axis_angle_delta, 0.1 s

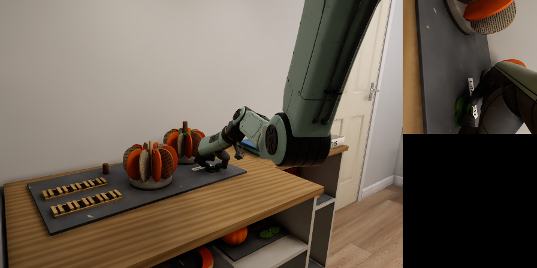R 642 -239 19, 33 -41 -85, 78 63 0, 8, tips 22 36 128, 24 73 130, 8 52 82, -13 49 73. Base. Camera -109 386 386, 77 -59 -24, -60 -80 2

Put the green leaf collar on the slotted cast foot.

position: 0.0 0.1 1.4; gripper: 0.4; thumb: 0.1 0.3 -0.1; index: 0.0 -0.4 -0.1; middle: 0.0 0.0 -0.4; ring: 0.0 0.1 -0.3
base: 0.0 0.0 0.0
